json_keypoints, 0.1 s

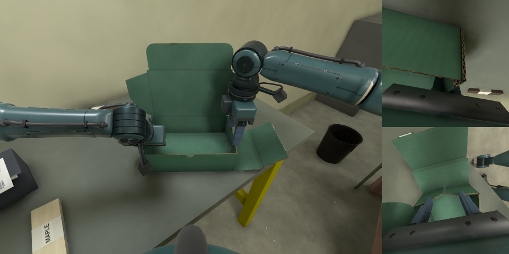R 491 -121 81, 0 0 -100, -100 -1 0, 64. L 497 123 32, 56 1 -83, 0 100 1, 9. Base. Head 0 42. Camera 109 0 438, 75 0 -66, 0 -100 0
{"right": {"points": [490.4, -122.0, 200.6, 532.7, -121.0, 80.8, 449.0, -121.8, 80.5]}, "left": {"points": [429.4, 121.1, 131.3, 496.7, 137.2, 32.1, 496.8, 107.9, 31.8]}, "base": [0.0, 0.0, 0.000], "head": [0.001, 0.731]}

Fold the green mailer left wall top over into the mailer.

{"right": {"points": [493.7, -122.1, 185.6, 535.9, -121.7, 65.6, 451.7, -122.3, 65.6]}, "left": {"points": [432.6, 121.6, 122.4, 498.8, 138.3, 22.8, 498.9, 110.5, 22.0]}}
